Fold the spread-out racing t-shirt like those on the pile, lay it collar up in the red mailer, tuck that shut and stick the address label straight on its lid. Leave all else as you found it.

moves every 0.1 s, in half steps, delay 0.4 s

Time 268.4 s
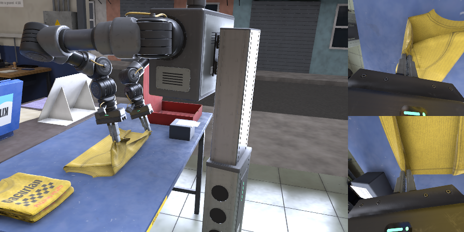C516 R474625598538592489411539525005e483523639 L450608514523597494407524527003e399512478

R490506504498500489500 L468528509498500494500
R490506501496500490500 L470530508498500494500
R491506502496500490500 L473528508499498493500
R491506502498500491500 L477528507
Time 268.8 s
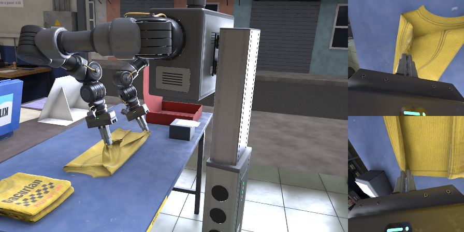C516 R471626599548587487416549523005e478525634 L441613516528596492408529526003e399514475

R491506502498500491500 L478526506499500496500
R494504502499500493500 L481524506
R494504502500500494500 L484522506500500497500
R494504502499500496500 L487520503500500497500
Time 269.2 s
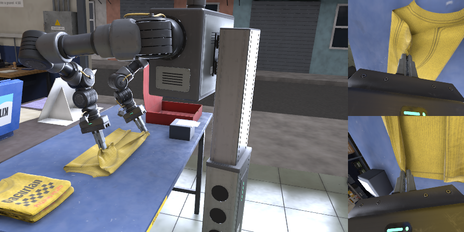C516 R469627599554583484420556522005e474527628 L435619518532594491409533525003e399518475

R496504501499500496500 L487518503
R497504500499500496500 L490516504499500498500
R497504500499500496500 L491514502
R497504500 L493514501499500498500
